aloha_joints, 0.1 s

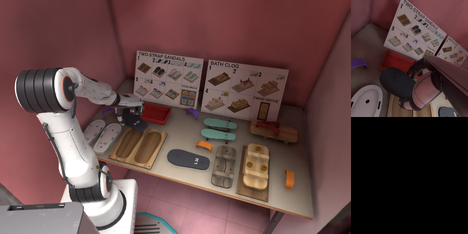R joints -3 -2 135 -65 36 81, 532 -56 97, 1 0 -100, 74 -67 1, 80, tips 22 14 177, 34 117 178, 9 114 178, -14 61 80, -31 59 72. Torso joints 460. Base. Camera -343 -293 902, 73 0 -68, -3 -100 -4
[-0.047, -0.030, 2.348, -1.133, 0.621, 1.416, 0.59, 0.022, 0.014, 0.177, 0.034, 0.117, 0.178, 0.009, 0.114, 0.178, -0.014, 0.061, 0.080, -0.031, 0.059, 0.072, 0.460, 0.000, 0.000, 0.000]

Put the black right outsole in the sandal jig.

[-0.068, -0.025, 2.357, -1.170, 0.757, 1.521, 0.48, 0.023, 0.026, 0.177, 0.033, 0.112, 0.178, 0.009, 0.109, 0.177, -0.014, 0.061, 0.079, -0.030, 0.059, 0.073, 0.460, 0.000, 0.000, 0.000]
